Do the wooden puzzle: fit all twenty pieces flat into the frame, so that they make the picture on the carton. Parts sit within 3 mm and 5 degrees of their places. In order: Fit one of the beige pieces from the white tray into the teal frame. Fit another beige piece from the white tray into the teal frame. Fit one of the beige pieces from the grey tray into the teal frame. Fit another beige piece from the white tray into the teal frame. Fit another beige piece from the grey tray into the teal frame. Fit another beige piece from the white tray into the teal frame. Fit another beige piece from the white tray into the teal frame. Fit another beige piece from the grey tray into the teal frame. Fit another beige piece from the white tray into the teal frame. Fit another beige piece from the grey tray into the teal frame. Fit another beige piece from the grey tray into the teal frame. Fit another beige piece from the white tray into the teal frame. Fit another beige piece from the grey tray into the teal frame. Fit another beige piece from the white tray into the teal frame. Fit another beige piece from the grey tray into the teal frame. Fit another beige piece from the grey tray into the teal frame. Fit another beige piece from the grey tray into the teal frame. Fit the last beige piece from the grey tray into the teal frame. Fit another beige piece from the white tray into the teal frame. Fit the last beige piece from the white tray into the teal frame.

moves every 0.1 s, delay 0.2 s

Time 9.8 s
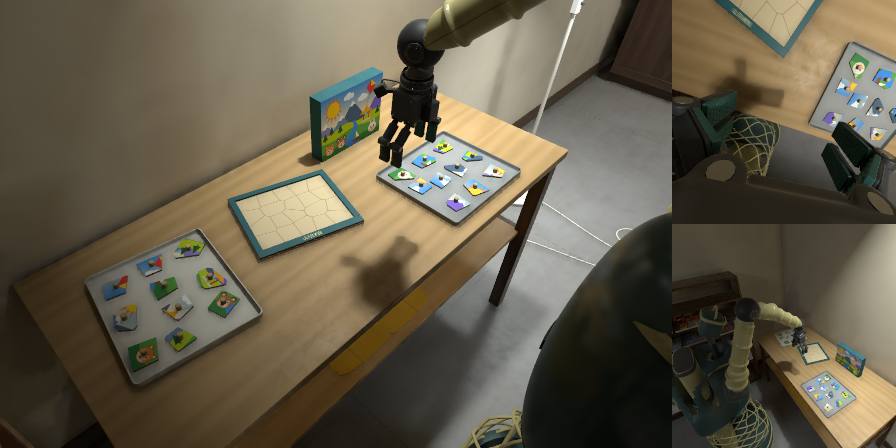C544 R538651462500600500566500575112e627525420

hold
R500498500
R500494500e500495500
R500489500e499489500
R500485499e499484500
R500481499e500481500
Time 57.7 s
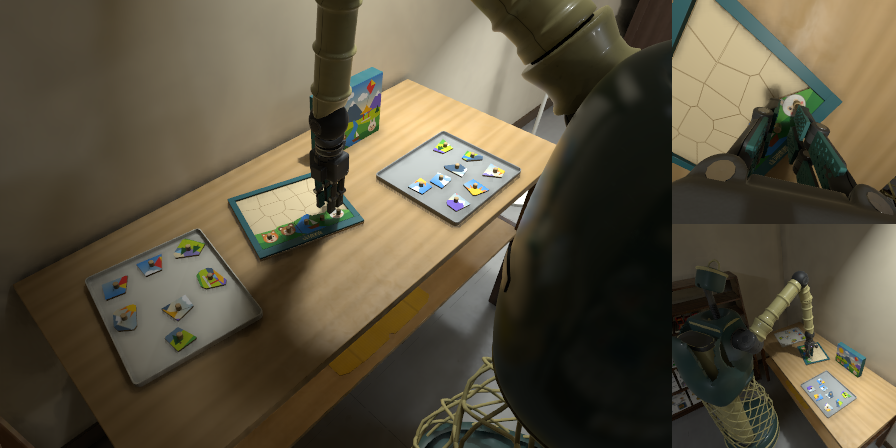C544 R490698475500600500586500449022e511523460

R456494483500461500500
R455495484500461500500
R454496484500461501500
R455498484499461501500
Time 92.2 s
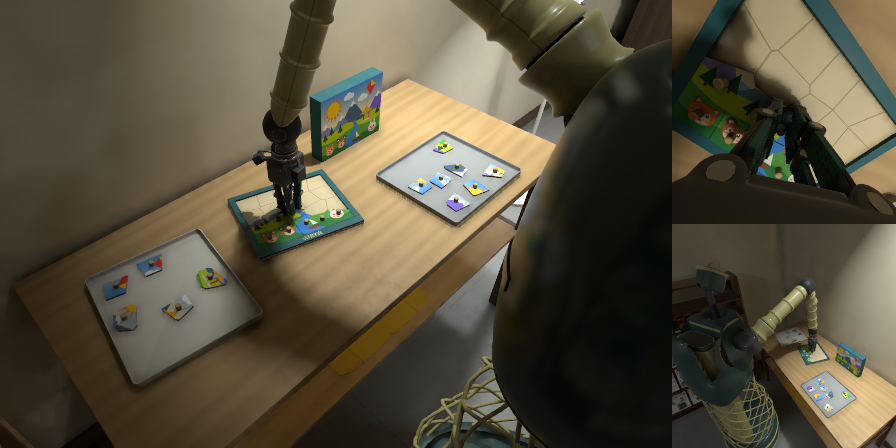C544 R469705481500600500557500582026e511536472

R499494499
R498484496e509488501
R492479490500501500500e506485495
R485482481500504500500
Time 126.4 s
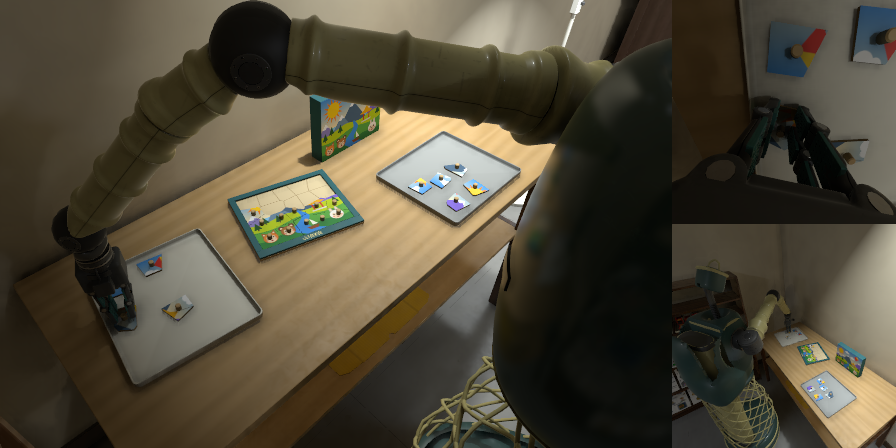C544 R387707401500600500593500537023e474567396

R500500500500501500477
hold
hold
hold
hold
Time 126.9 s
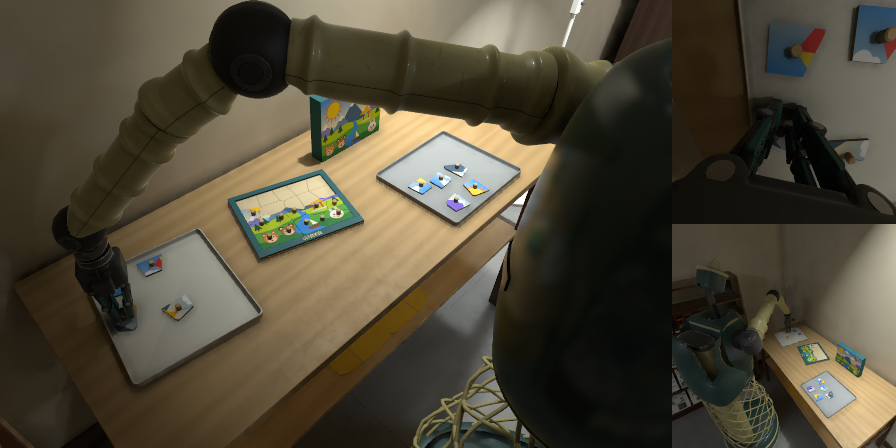C544 R387707401500600500593500536011e474567396

hold
R501492501
R503478504
R510473511500496500500
R519481521500488500500
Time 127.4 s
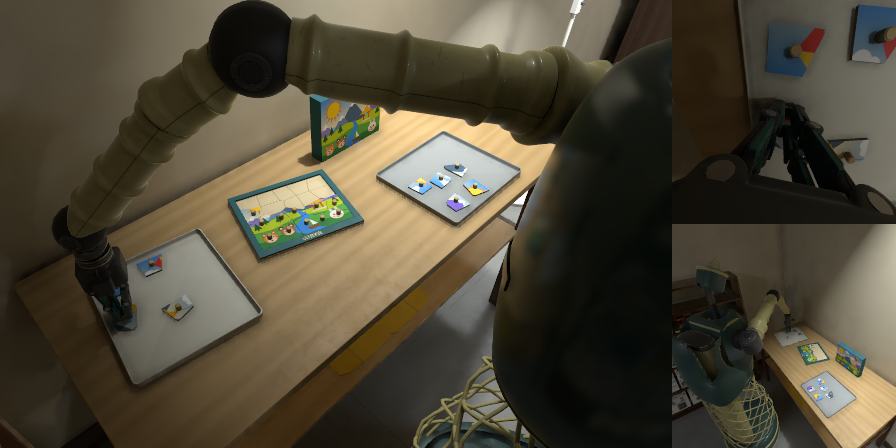C544 R387704401500600500593500536010e475563396

R528490533500481500500
R534492541500475499500
R539491546500472499500
R540492546499471500500
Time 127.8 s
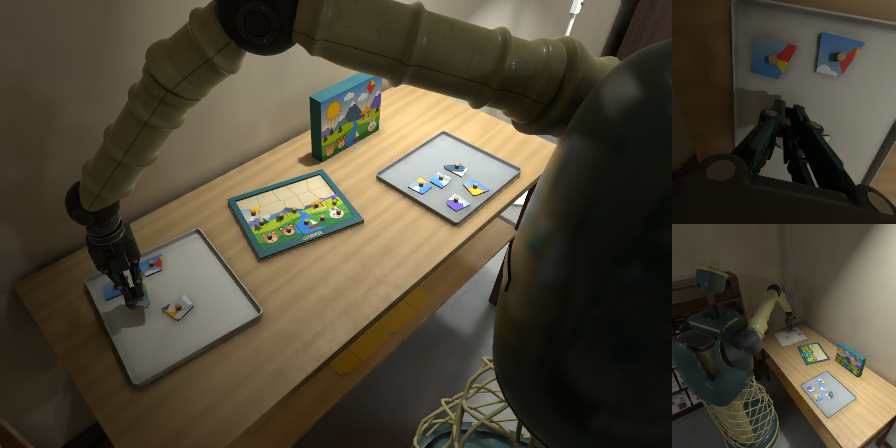C544 R396697412499600500584500555010e479550408

R541494547500470500500
R540497548500470499500
R540498547500471499500e522487554
R540500546500471499500
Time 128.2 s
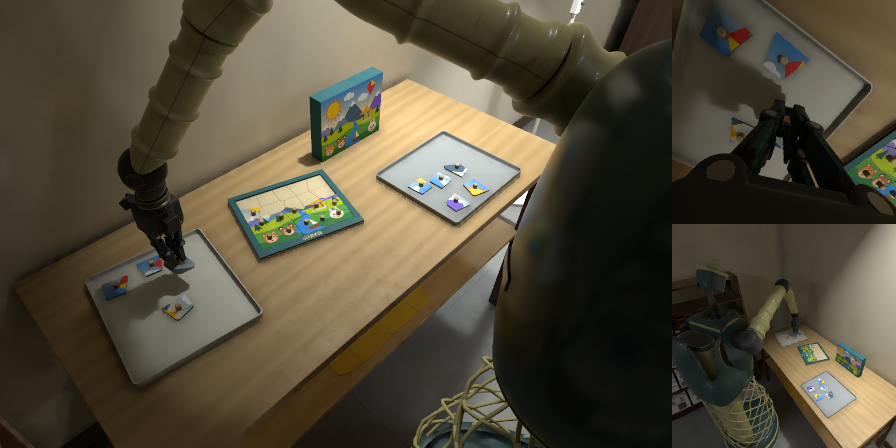C544 R414694433499600500551500586010e487540430

R540501547500471500500
R541503547500471499500
R540504546500471499500
R540506547500471500500
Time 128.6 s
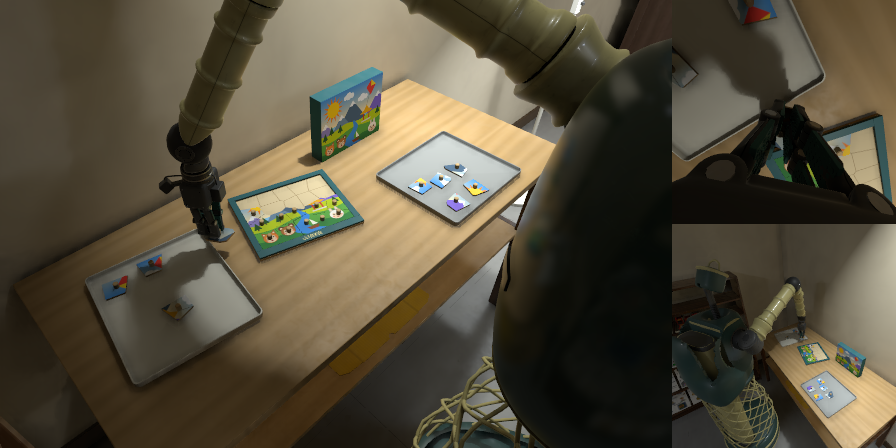C544 R429694451500600500515500599010e495537448

R538507544500472500500
R532508538500475500500
R524507528501481500500
R517505520501487500500e515505521
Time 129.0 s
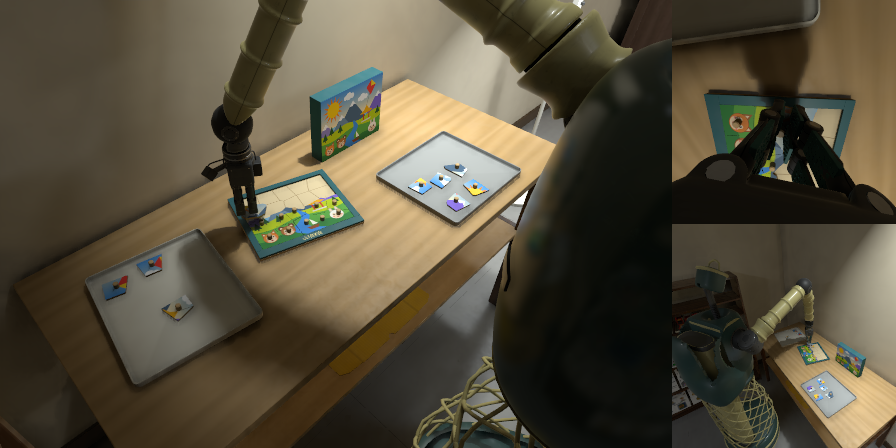C544 R448697473500600499467501594010e511537473

R511503512501492500500
R507503506500496500500
R503502502
hold
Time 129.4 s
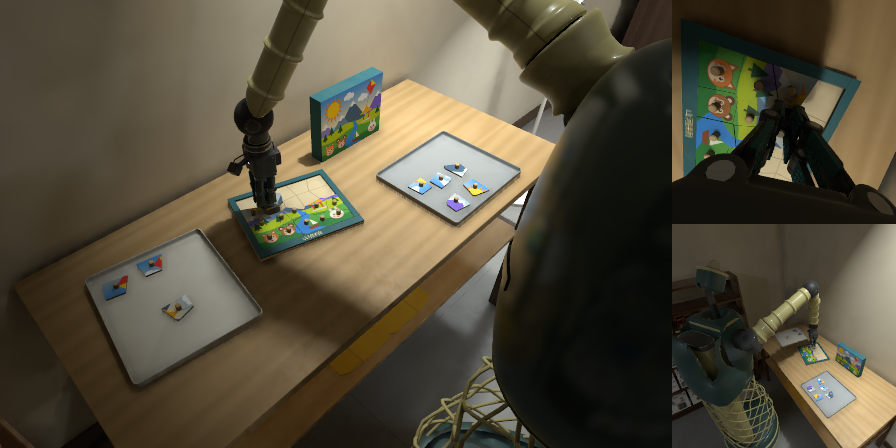C544 R454700481500600500450500587010e516539480

hold
hold
hold
hold
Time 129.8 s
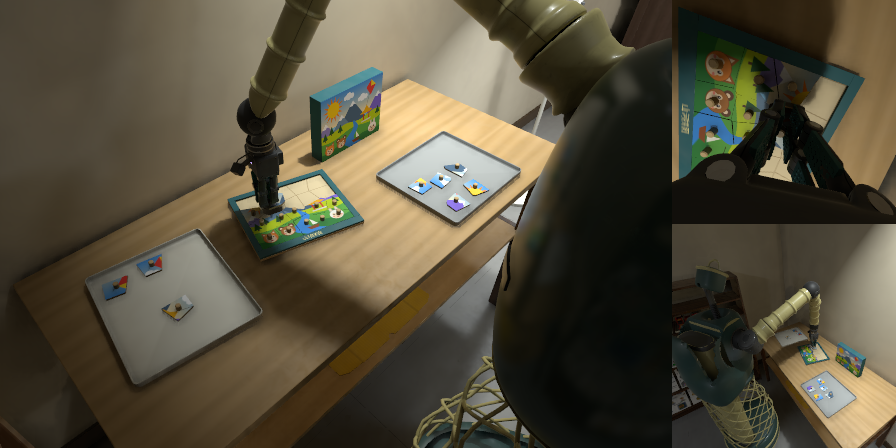C544 R455700482500600500450500587010e516539480

R499499499
hold
R500499499
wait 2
R501505500
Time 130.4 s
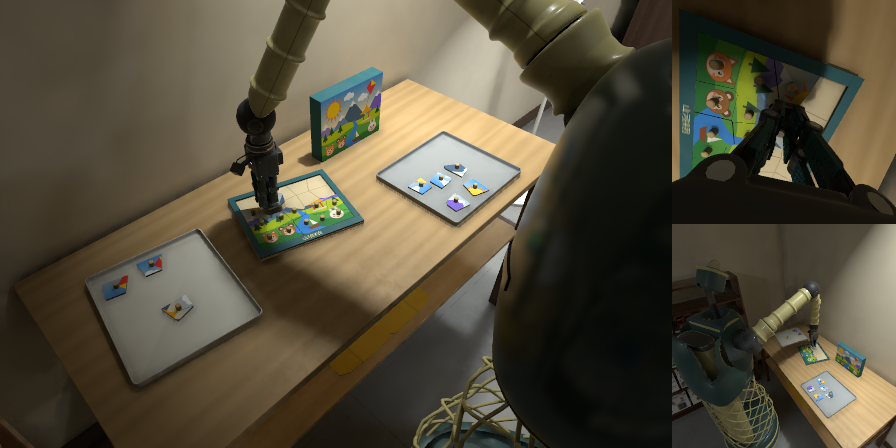C544 R455700481500600500450500587010e516539480

R501510501
R500511501
R500508500
R500505499
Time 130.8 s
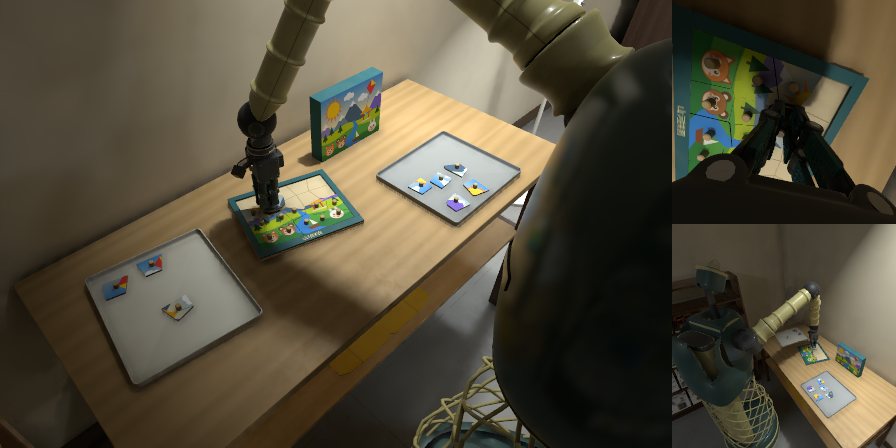C544 R455704482500600500450500587010e514542480

R500503498
R500502498
R500502499
hold
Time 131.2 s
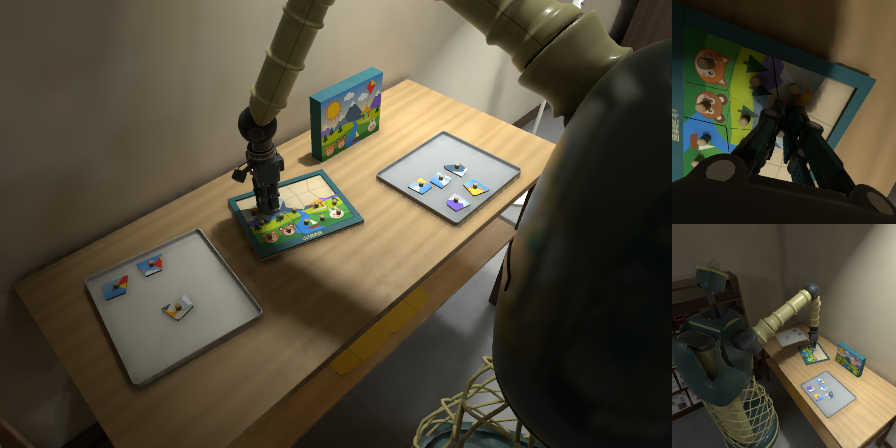C544 R455705481500600500450500587010e513543480

hold
R500500500500500500514
R500500500500500500512
hold
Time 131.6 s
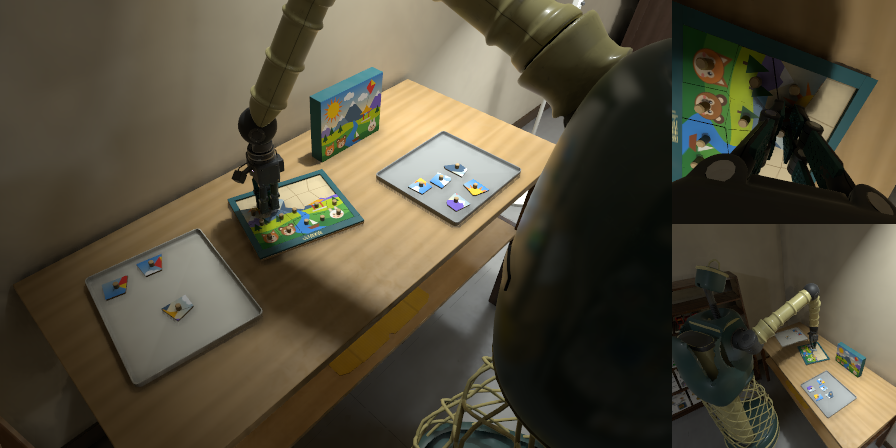C544 R455706482500600500450500587013e513543480

hold
R501498499
R503490500
R508482502500501500500
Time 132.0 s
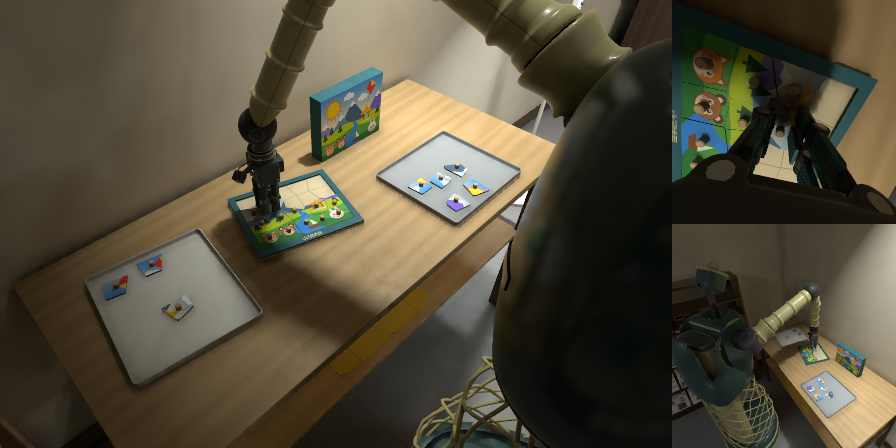C544 R455706482500600500450500587023e513543480

R520482507500509500500
R533489511500519499500
R544492515500528499500
R552492519500534500500
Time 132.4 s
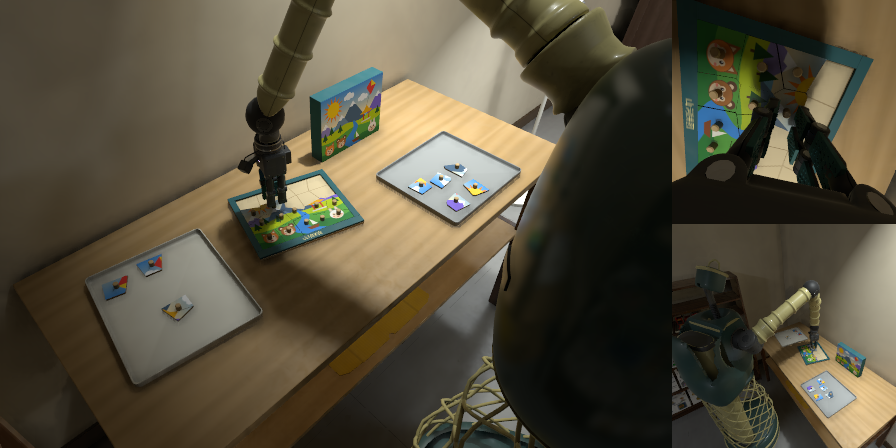C544 R463699484500600500463500593023e518535480

R556492520500536500500
R557494519500537499500
R557495519500537499500
R556496520501537499500
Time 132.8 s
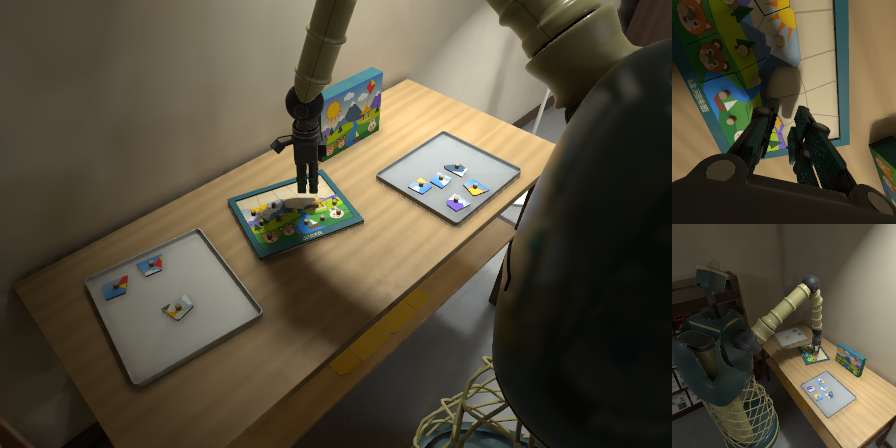C544 R487697493499600499516501599023e526526481

R556496520501537499500
R556497519500537499500
R556498520500537499500
R557499520500536499500
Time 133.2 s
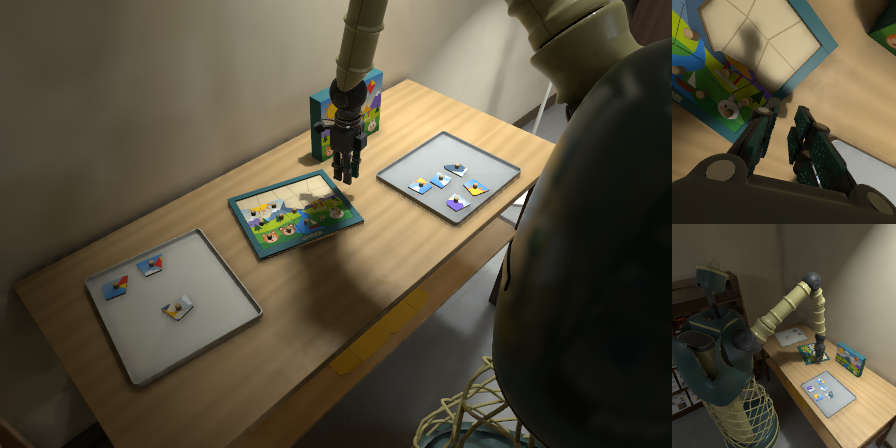C544 R512695502499600500566501575023e536521485

R556500519500536499500
R556500519501537499500
R556501519501537499500
R556502520500537500500
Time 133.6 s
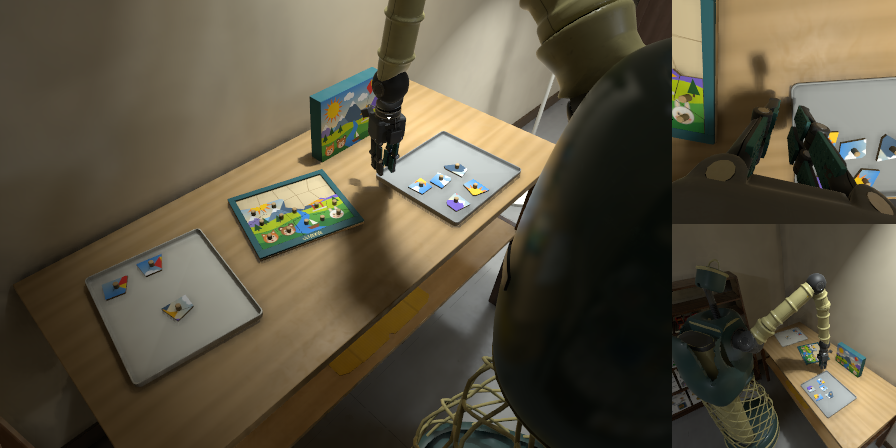C544 R536695511500600500596500528023e549519492

R557503520500536500500
R557504520500536499500
R556505519500537499500
R555505518501536499500
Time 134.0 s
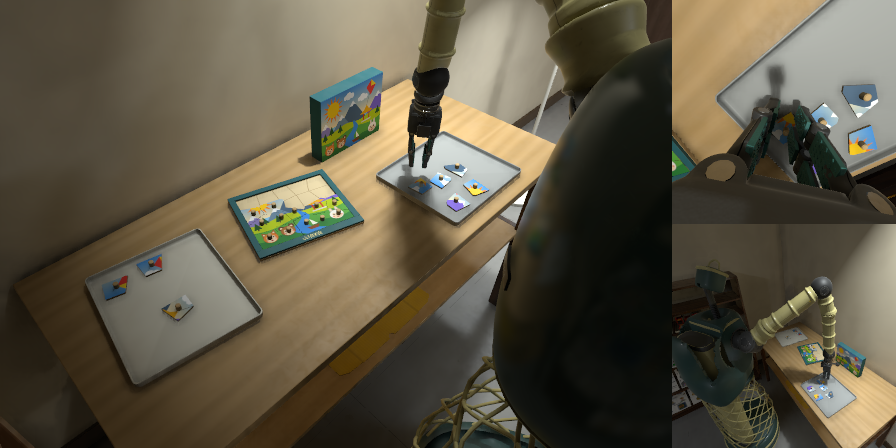C544 R561697520499600499596501473023e568520501

R550506517501533499500
R541506515500528499500
R529505511500520499500
R519503506501513499500
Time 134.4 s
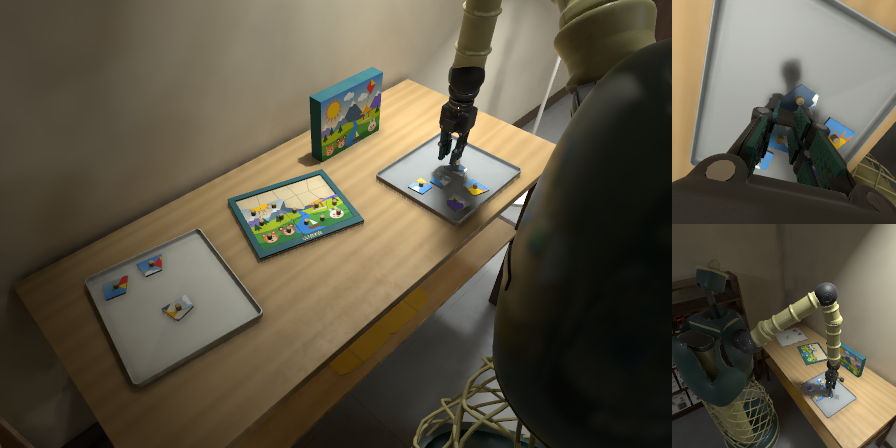C544 R583700528499600499571500430023e583523507

R511502503501507500500
R505501501501503500500
R502499500
R500499500
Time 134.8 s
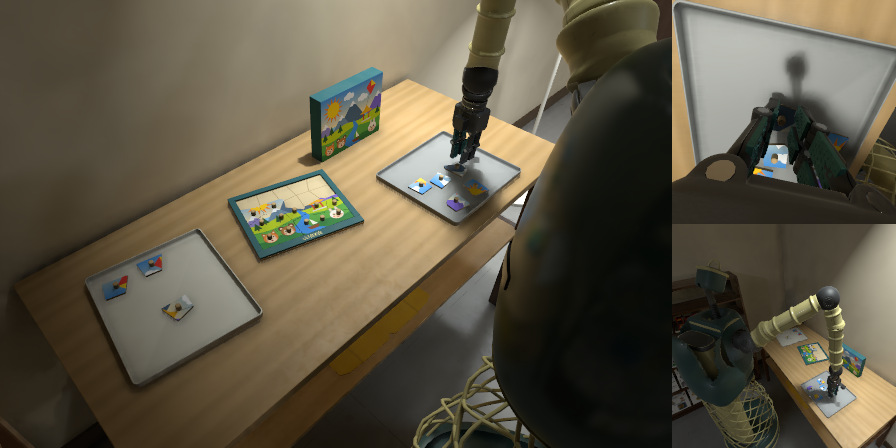C544 R588701530499600500561500421023e588525509

hold
hold
R500505500
R500510500
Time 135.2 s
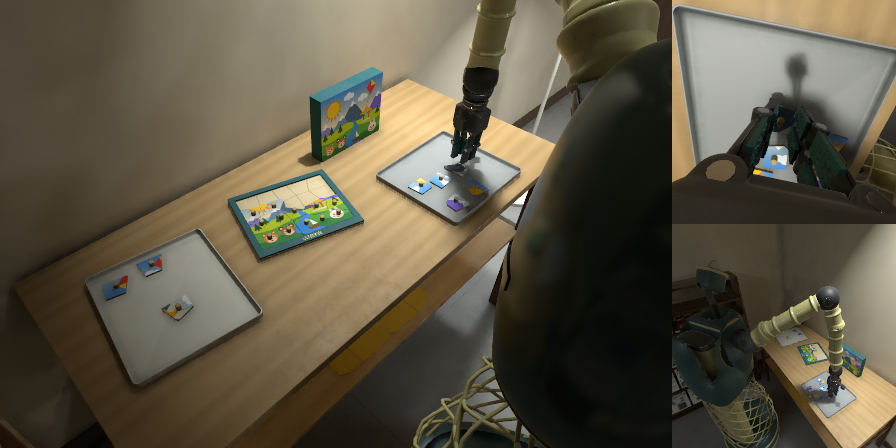C544 R589701530500600500561500421023e587525509

R500512500
R500512499
R500508498
R500503499
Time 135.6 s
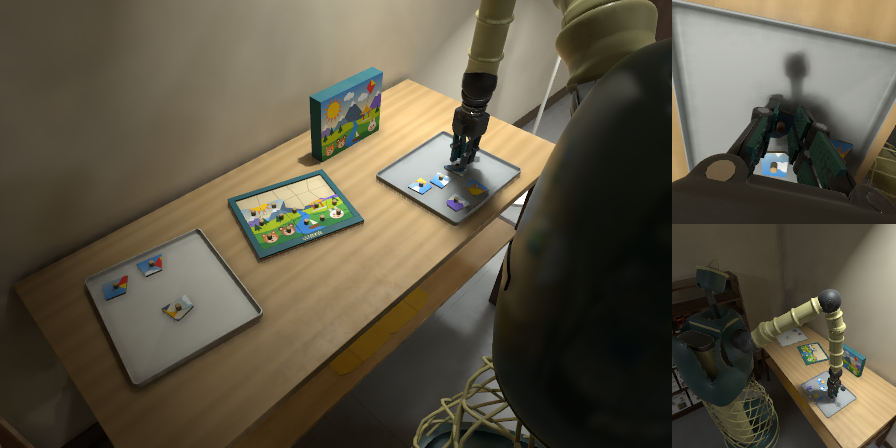C544 R589706530500600500561500421023e588529511

hold
hold
hold
R500500499
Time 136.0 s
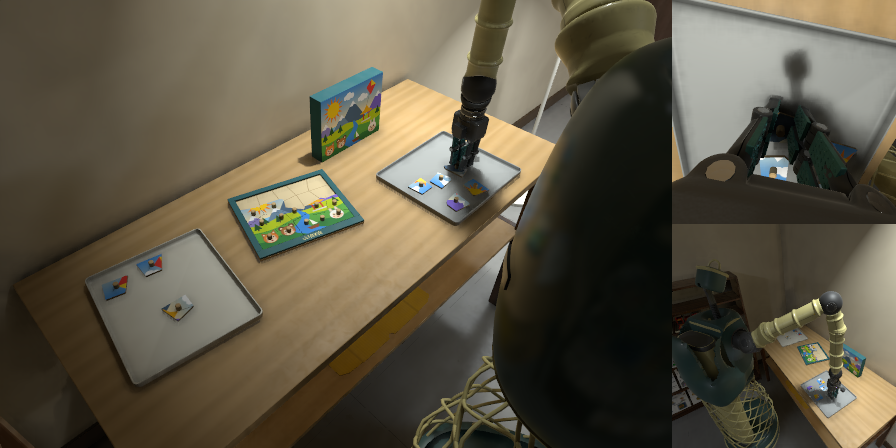C544 R589707530500600500561500421023e588530512

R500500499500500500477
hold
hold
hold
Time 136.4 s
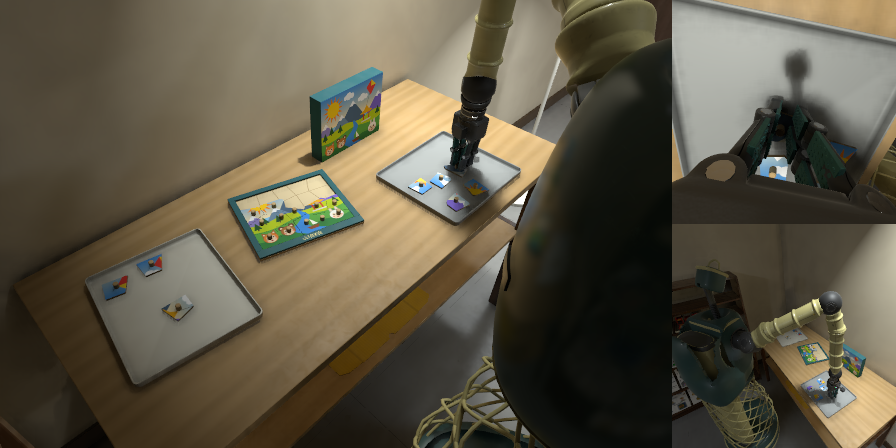C544 R589707530500600500561500421011e588530512

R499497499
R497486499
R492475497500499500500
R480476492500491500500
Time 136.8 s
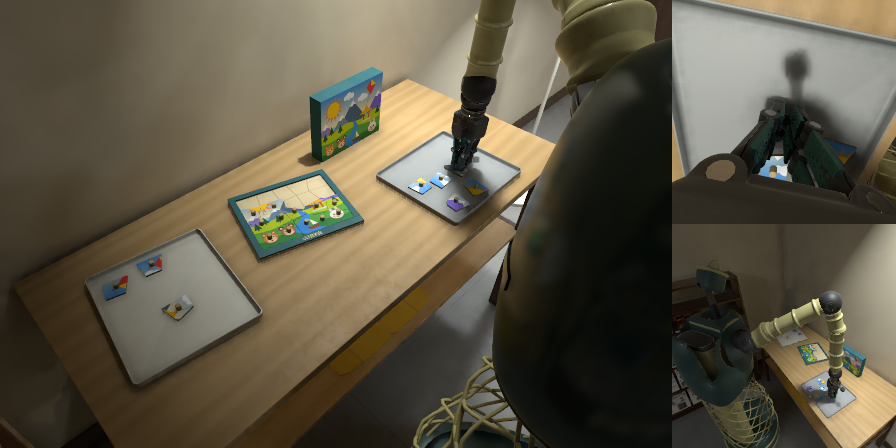C544 R588705530500600500561500421011e587528511

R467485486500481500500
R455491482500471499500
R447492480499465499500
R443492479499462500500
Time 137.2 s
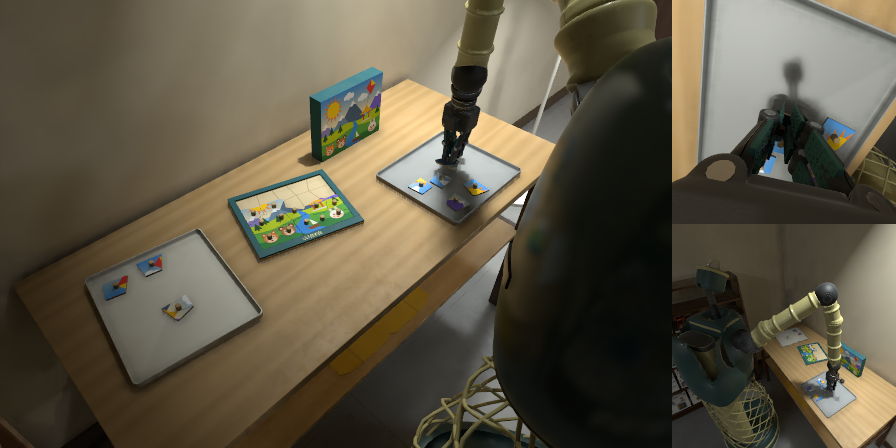C544 R575698525500600501580500440011e576521504

R443493479499462501500
R444495481500462501500
R443497481500462501500
R442497480499462501500
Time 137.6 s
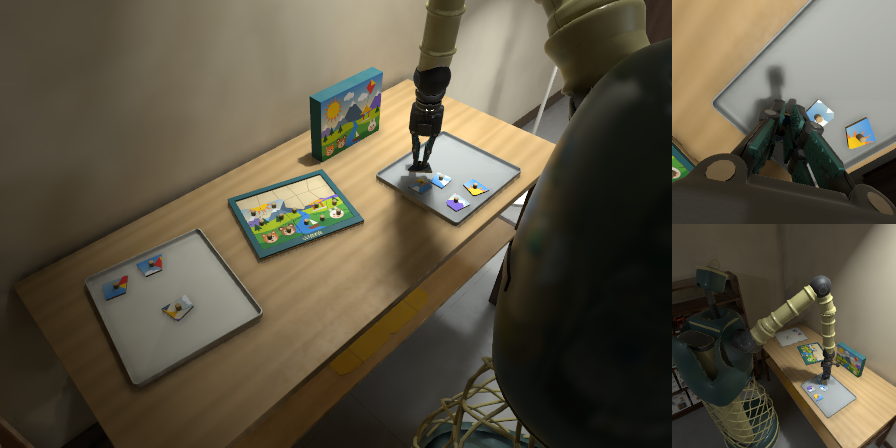C544 R550695516501600500600499493011e557519496

R442497479499462501500
R443498479500462500500e471502483
R443499480500462501500e473503484
R443501480499462501500e475505486
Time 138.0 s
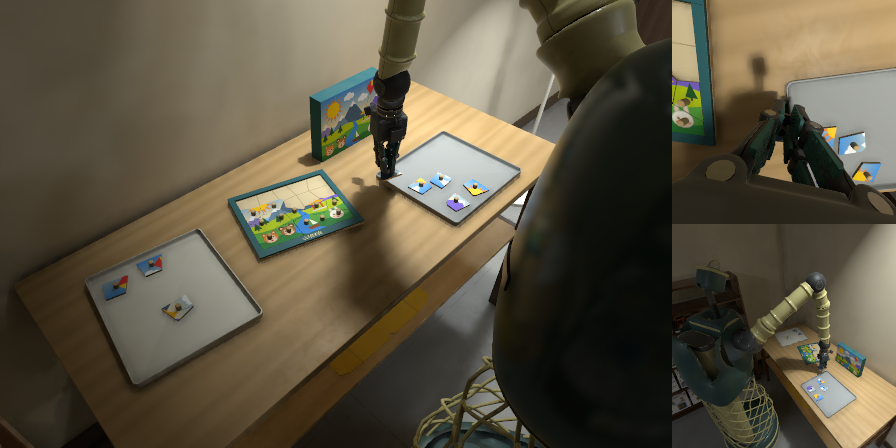C544 R525694507501600500587499549011e542519487

R443502480499463501500e477507489
R444503479500463500500e478509491
R444503479500462501500e480511493
R443504480500462501500e482514495
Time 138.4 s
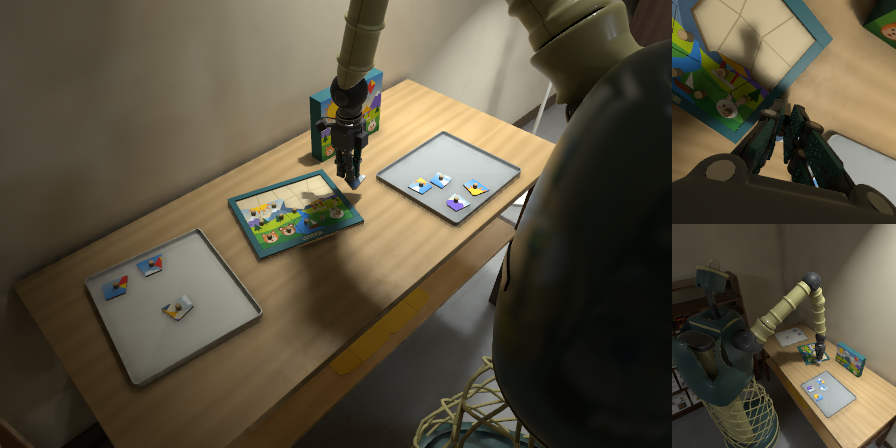C544 R501695498501600500547500588011e530522481

R445506480499463501500e484517499
R451506483499466501500e486518501
R458506485500471501500e490517503
R471505489500480501500e493515504
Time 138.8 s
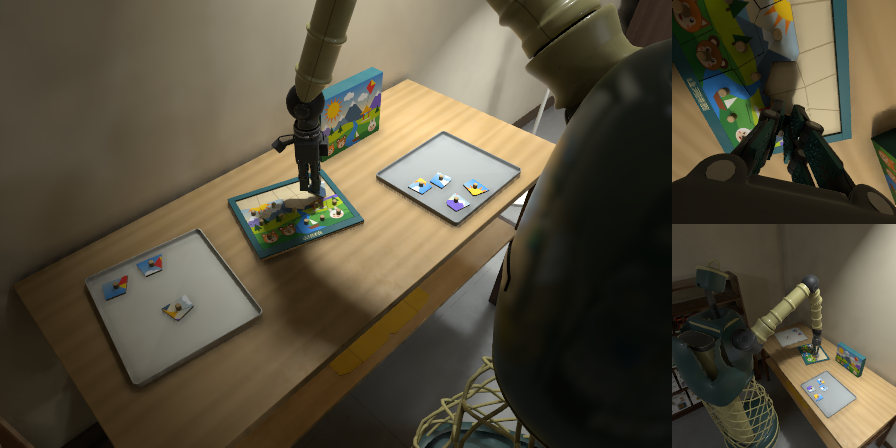C544 R477697490501600500492500600011e522529479

R481504493500487501500
R489503496500493501500
R495502497500497500500
R499500499500499500500
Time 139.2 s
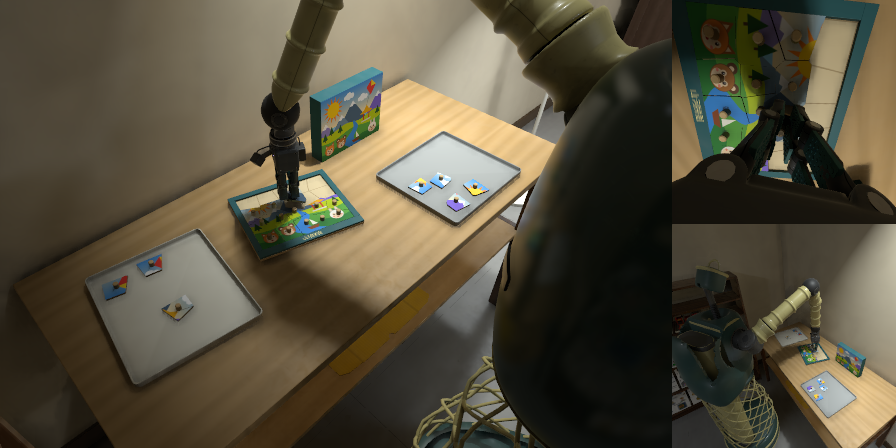C544 R467699486500600500470500595011e519534480

R500500500
hold
hold
R501505500500499500500
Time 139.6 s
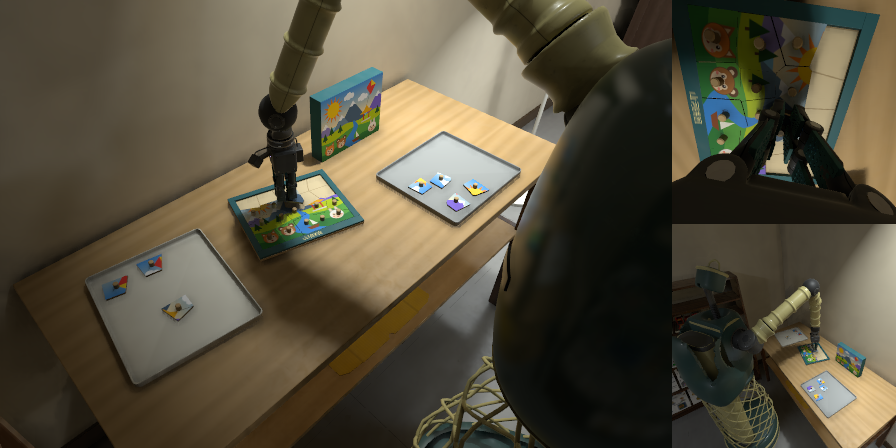C544 R467700486500600500469500595011e519534480

R501510500500498500500
R501511500
R500507500
R500505499
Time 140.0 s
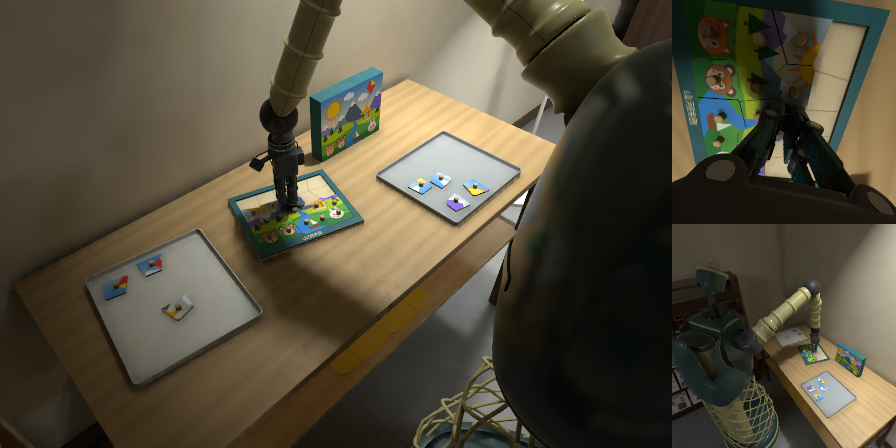C544 R467703486500600500468500595011e518537481

R500503499
R500503499
R500504499
hold
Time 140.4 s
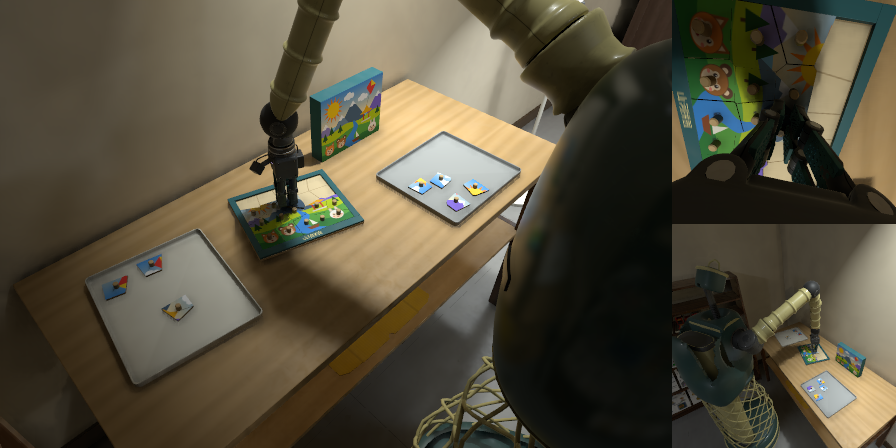C544 R467705486500600500468500595011e517538481

hold
R500500500500500500514
R500500500500500500511
hold
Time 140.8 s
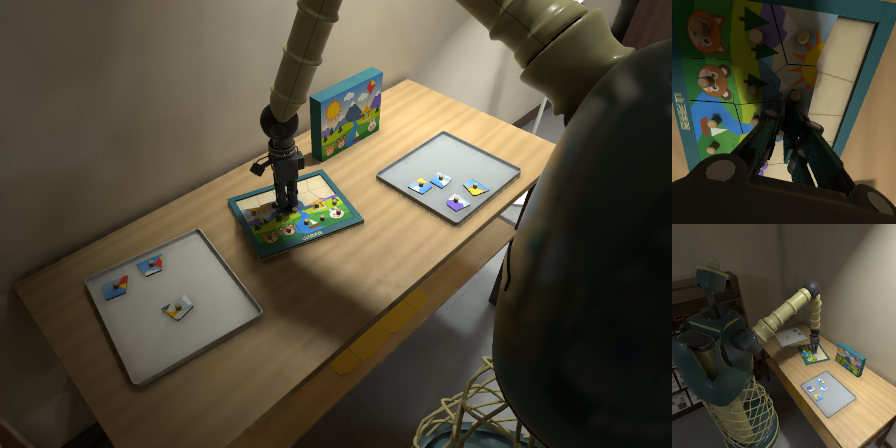C544 R467706486500600500468500595011e516539481

hold
R500498499
R499489497
R496481493500501500500
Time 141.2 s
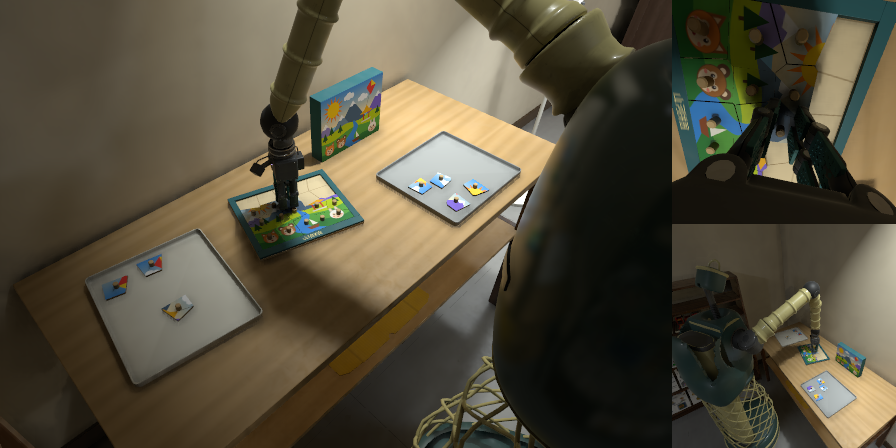C544 R467706486500600500468500595022e516539481

R490481484500508500500
R482487473500517500500
R475491463500526500500
R471492457500531499500
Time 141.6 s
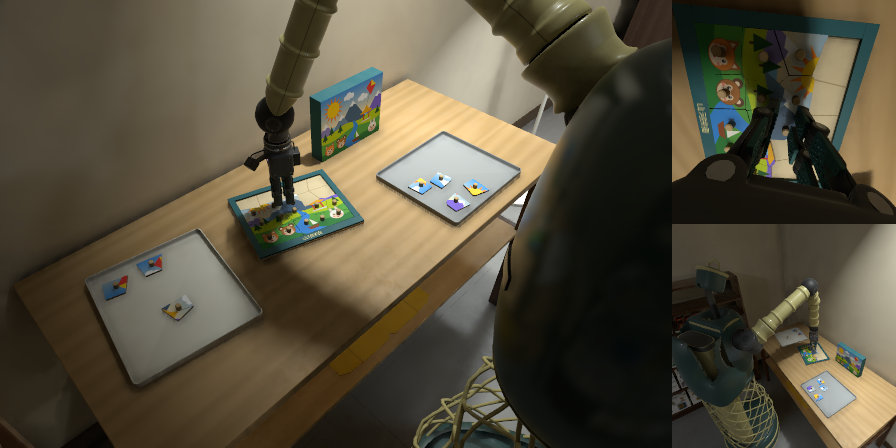C544 R463698479500600500480500598022e514533474

R470492454500533500500
R470493453500534500500
R470495454500533500500
R470497454500533500500
